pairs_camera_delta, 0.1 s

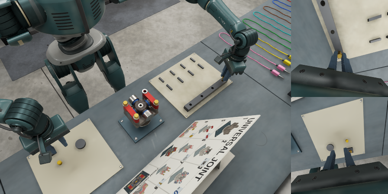R -276 156 613, -1 56 83, -78 52 -35, 27. L 354 -92 864, -1 55 83, -14 -83 55, 14. Base. Camera 716, 1 -55 -83

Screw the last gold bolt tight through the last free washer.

L: position x=+0 y=-4 z=-6 grip=-5
